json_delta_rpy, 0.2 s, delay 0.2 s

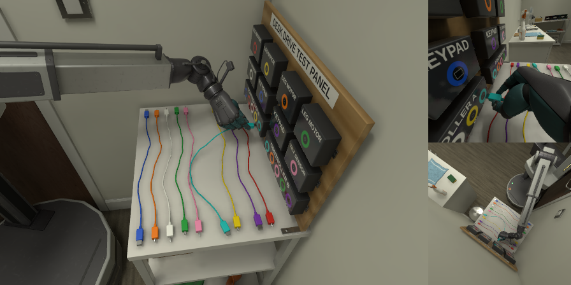R 814 335 92, 67 15 -73, 24 -97 1, 0, tips 15 35 122, 16 62 122, 7 32 70, -8 29 64, -17 31 57. Base. Camera 778 -288 644, -8 69 -72, 99 13 2

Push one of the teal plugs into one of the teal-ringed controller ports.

{"arm": {"position": {"x": 0.1, "y": -0.4, "z": -0.3}}}
